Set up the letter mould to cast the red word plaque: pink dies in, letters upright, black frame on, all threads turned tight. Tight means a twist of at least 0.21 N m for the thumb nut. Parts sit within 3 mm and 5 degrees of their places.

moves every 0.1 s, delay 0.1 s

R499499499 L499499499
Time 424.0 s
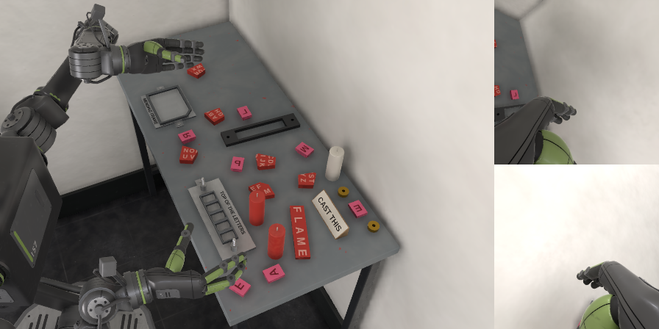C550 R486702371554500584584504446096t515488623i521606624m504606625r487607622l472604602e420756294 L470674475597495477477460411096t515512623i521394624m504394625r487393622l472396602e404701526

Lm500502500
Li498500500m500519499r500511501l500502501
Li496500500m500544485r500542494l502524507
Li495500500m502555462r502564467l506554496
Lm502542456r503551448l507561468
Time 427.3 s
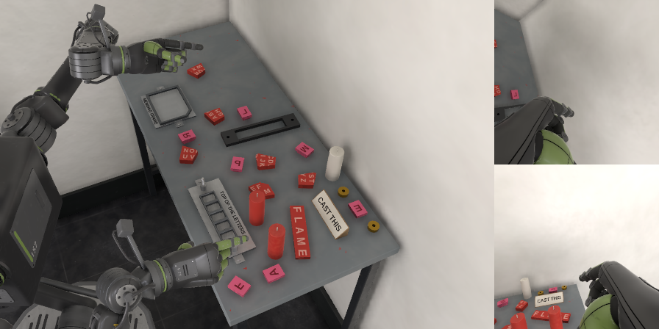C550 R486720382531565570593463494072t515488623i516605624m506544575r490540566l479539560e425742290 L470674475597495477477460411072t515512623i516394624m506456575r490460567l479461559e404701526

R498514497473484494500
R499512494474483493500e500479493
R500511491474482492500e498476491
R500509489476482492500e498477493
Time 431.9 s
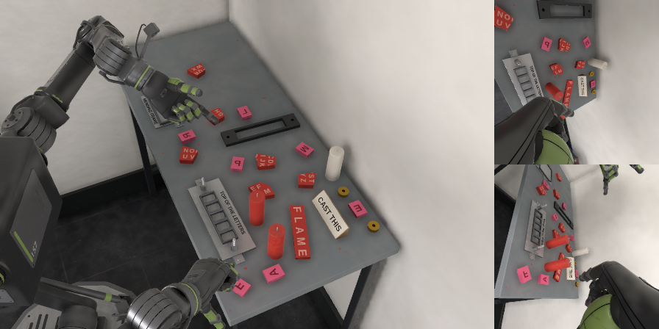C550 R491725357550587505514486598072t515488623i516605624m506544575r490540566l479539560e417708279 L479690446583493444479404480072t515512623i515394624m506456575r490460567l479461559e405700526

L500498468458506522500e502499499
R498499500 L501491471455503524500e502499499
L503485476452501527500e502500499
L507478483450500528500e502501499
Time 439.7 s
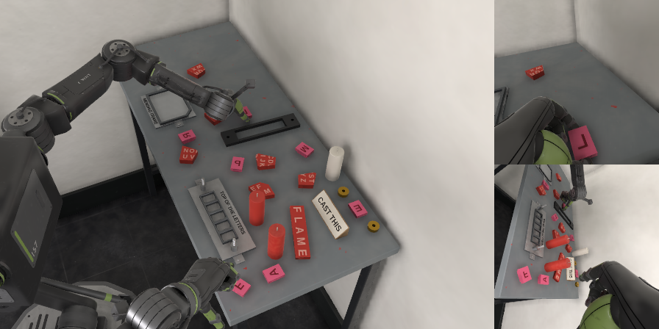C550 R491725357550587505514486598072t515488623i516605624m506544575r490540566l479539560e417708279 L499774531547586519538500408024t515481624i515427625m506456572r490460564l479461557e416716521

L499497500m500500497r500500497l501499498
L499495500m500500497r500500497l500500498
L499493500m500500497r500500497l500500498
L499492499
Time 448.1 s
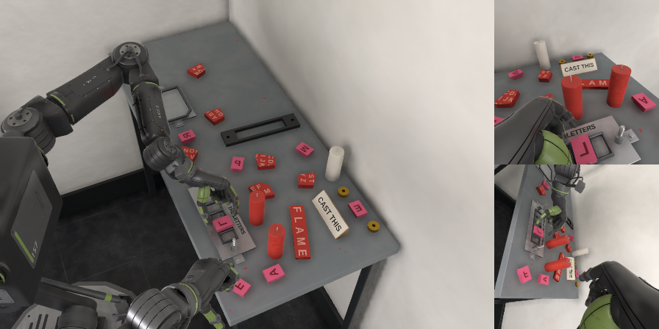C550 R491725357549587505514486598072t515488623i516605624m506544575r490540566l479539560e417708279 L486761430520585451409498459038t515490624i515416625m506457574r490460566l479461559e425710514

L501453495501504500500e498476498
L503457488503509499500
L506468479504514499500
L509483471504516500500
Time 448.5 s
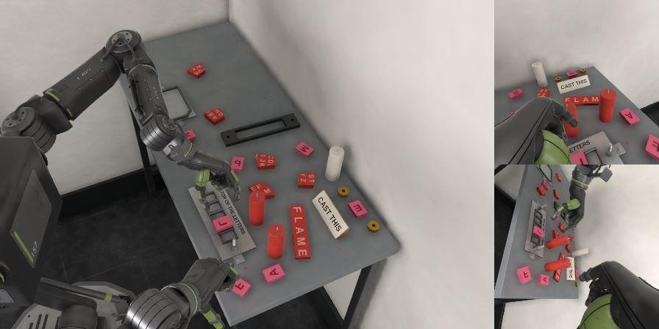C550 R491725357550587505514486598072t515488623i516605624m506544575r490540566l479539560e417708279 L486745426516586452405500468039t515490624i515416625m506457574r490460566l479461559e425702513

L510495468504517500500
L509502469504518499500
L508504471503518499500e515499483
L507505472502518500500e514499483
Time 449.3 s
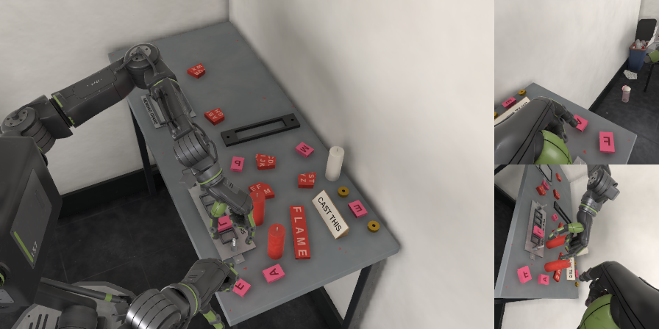C550 R491725357550587505514486598072t515488623i516605624m506544575r490540566l479539560e417708279 L494747400491590458402500522039t515490624i515416625m506457574r490460566l479461559e439701497

L507515474499518500500
L507520475498518500500
L506524480498517500500
L504528486499514500500
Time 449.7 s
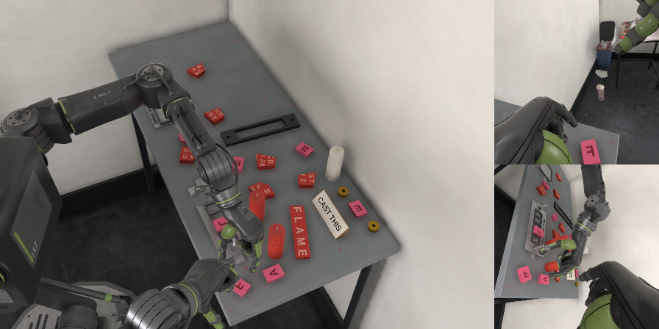C550 R491725357550587505514486598072t515488623i516605624m506544575r490540566l479539560e417708279 L497755389479590461412500547039t515490624i515416625m506457574r490460566l479461559e445708487

L501528493499509500500e506521488
L499523498499504500500e502514495
L499515501
hold
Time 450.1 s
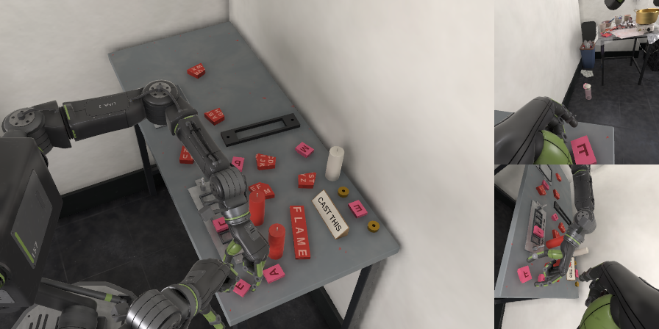C550 R491725357550587505514486598072t515488623i516605624m506544575r490540566l479539560e417708279 L497766386474589462418500557039t515490624i515416625m506457574r490460566l479461559e448717482

hold
hold
L499504501500501500500
L499510502
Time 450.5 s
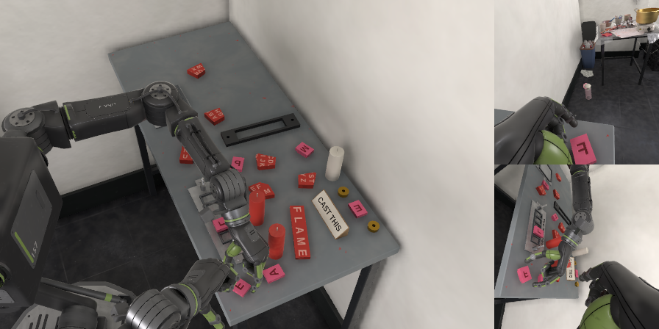C550 R491725357550587505514486598072t515488623i516605624m506544575r490540566l479539560e417708279 L497767386474589462418500557039t515490624i515416625m506457574r490460566l479461559e448718482

L499512501500501500500
L499511501
L499508501
L499504501
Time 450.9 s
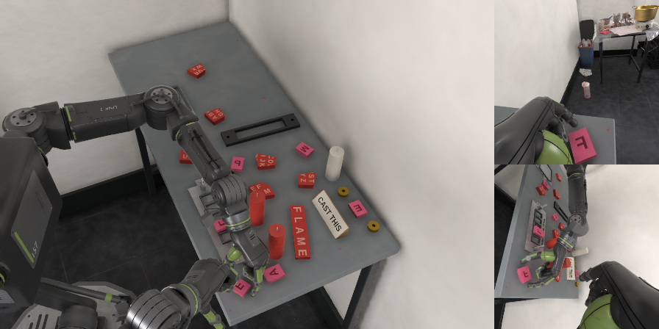C550 R491725357550587505514486598072t515488623i516605624m506544575r490540566l479539560e417708279 L497773386473589463419500558039t515490624i515416625m506457574r490460566l479461559e448722482

L499501501
hold
Lt500493500i500506500
Lt500487500i500512500
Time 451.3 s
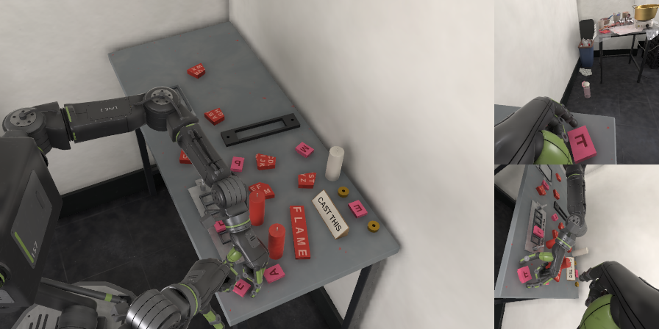C550 R491725357550587505514486598072t515488623i516605624m506544575r490540566l479539560e417708279 L497773386473589463419500558037t515489624i515417626m506457574r490460566l479461559e448723482

Li500512500
Lt500490500i500511500
Lt500499499i500504499
Lt501490498i502513497m500500498r500500498l500500498
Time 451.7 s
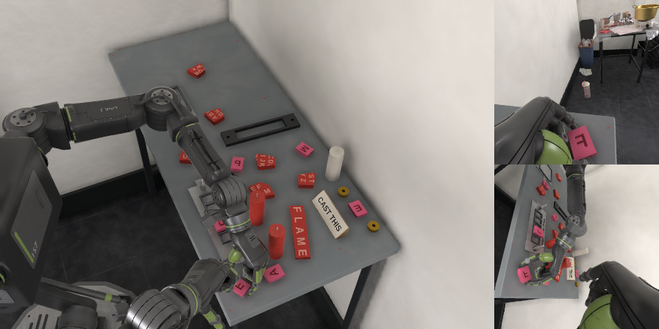C550 R491725357550587505514486598072t515488623i516605624m506544575r490540566l479539560e417708279 L497773386473589463419500558024t515481625i515425626m506457574r490460566l479461559e448723482

Lt502481495i503521494m500500497r500500497
Lt502477494i503521494m500500497l501500497
Lt502476494i503522494m500500497r500500497
L499497500m500500497r500500497l501499498
L499495500m500500497r500500497l500500498
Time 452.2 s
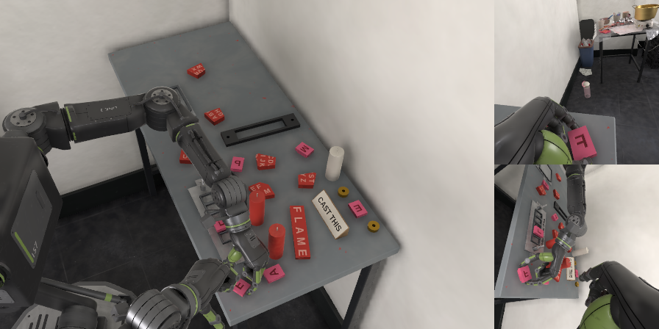C550 R491725357550587505514486598072t515488623i516605624m506544575r490540566l479539560e417708279 L497773386473589463419500558023t515480624i516427625m506457571r490460563l479461556e448723482

L499493500m500500497r500500497l500500498
L499492501m500500497r500500497l500500498
hold
L499497501m500500497r500499497l500499498
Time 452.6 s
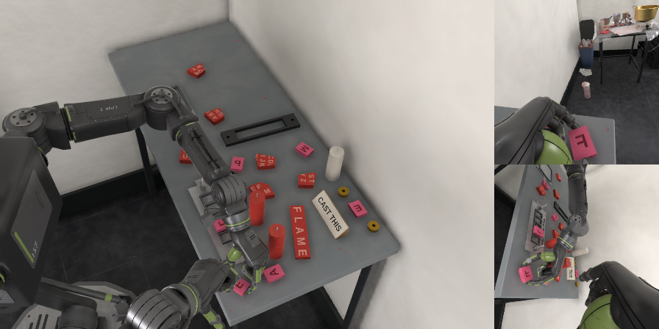C550 R491725357550587505514486598072t515488623i516605624m506544575r490540566l479539560e417708279 L497771386473589463419500558023t515480624i516427625m506457567r490460560l479461554e448722482

hold
hold
L499488501m500499499r499499499l500499499
L499476501500499500500
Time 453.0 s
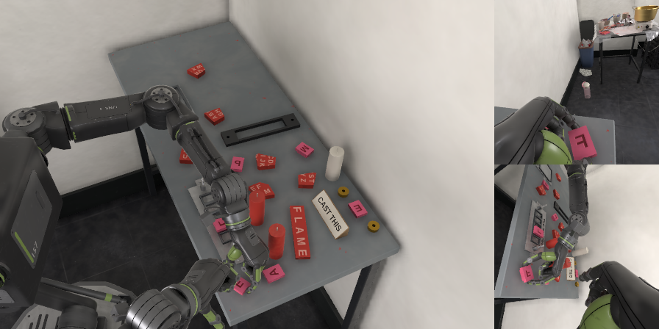C550 R491725357550587505514486598072t515488623i516605624m506544575r490540566l479539560e417708279 L497771386473589463419500558023t515480624i516427625m506457564r490459557l479460552e448721482

Re500500500 L498467504501493500500e499473505
L497464509503487499500t503477494m500499499r500498499
L495465515503484499500
L493472520503482500500
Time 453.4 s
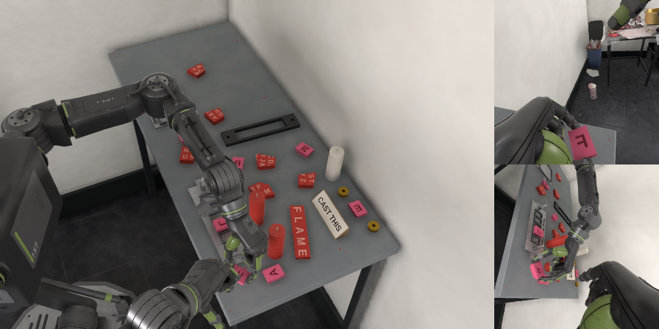C550 R491725357550587505514486598072t515488623i516605624m506544575r490540566l479539560e417708279 L497759388478590462413499550024t515480624i516427625m506455563r490458556l478459551e447711484

L492479525502481500500
L492483527502481499500
L492489527501481500500
L492492527500481500500
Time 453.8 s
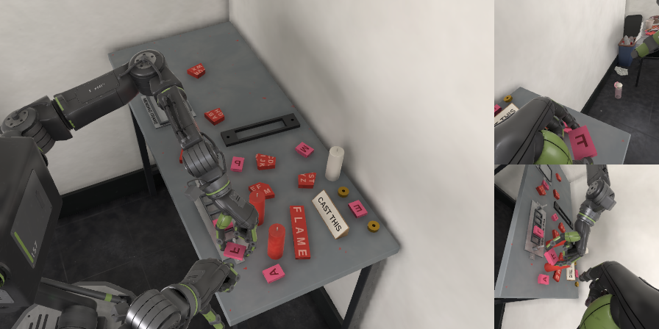C550 R491725357550587505514486598072t515488623i516605624m506544575r490540566l479539560e417708279 L495749398490592461403499524024t516480624i516427625m506455562r490457556l478459551e442700492

L491495527500481500500e488490515
L491497528500480500500
L491501529499480500500
L491506529498481500500
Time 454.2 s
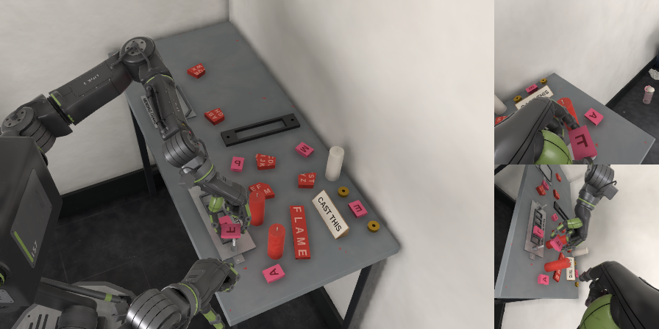C550 R491725357550587505514486598072t515488623i516605624m506544575r490540566l479539560e417708279 L492747409502591460400500494024t516480624i516427625m506455562r490457556l478459551e436697499

L492515526498481500500
L493524521498482500500
L495530513497485500500e503515500
L497532506498489500500e506514497
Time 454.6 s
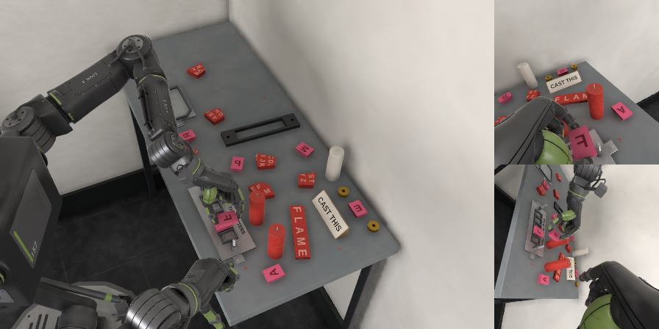C550 R491725357550587505514486598072t515488623i516605624m506544575r490540566l479539560e417708279 L489753420514590459406500466024t516480624i516427625m506455562r490457556l478459551e434700504

L498528502499494500500
L498521500
L498511500
L499503500
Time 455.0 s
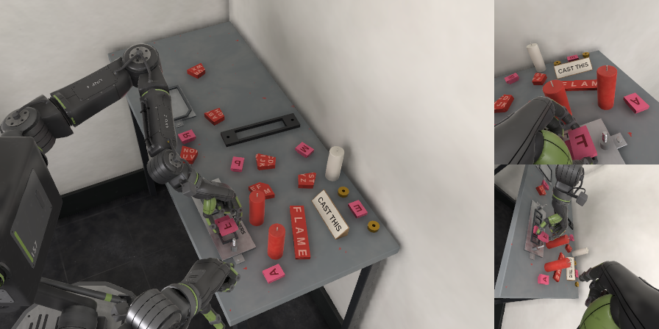C550 R491725357550587505514486598072t515488623i516605624m506544575r490540566l479539560e417708279 L489766422519589459410499457024t516480624i516427625m506455562r490457556l478459551e436707503

hold
hold
L500503500500501501500
L501507500
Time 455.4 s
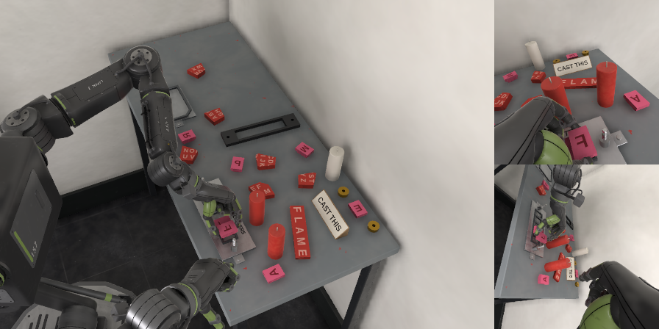C550 R491725357550587505514486598072t515488623i516605624m506544575r490540566l479539560e417708279 L489767422518589459410499457024t516480624i516427625m506455562r490457556l478459551e436707503

L501506500500501501500
L500503501
hold
L498500502
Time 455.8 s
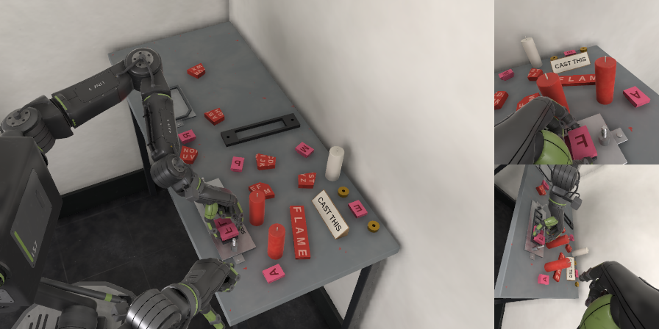C550 R491725357550587505514486598072t515488623i516605624m506544575r490540566l479539560e417708279 L489770422516589459409497458024t516480624i516427625m506455562r490457556l478459551e436709503

L498501502
L499503501
L499504500
L499504500
